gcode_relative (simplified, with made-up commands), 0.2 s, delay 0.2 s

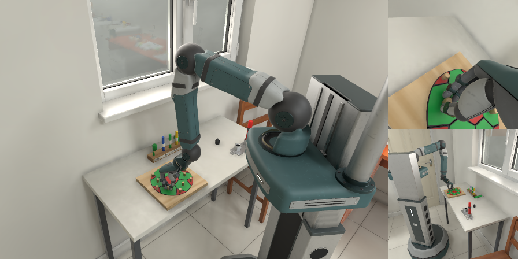R 391 -241 38, -4 9 -100, 74 -67 -9, 5, tips 16 34 125, 24 56 126, 7 53 126. Base. Camera 418 620 859, -13 -84 -52, -99 12 4

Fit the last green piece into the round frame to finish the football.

G91 G1 X-0.5 Y-0.3 Z8.4 A0.2 B0.1 C-0.2 S30.2
M100 (thumb) -0.6 -2.8 0.0
M100 (index) 0.1 4.8 0.0
M100 (middle) 0.0 5.3 0.0
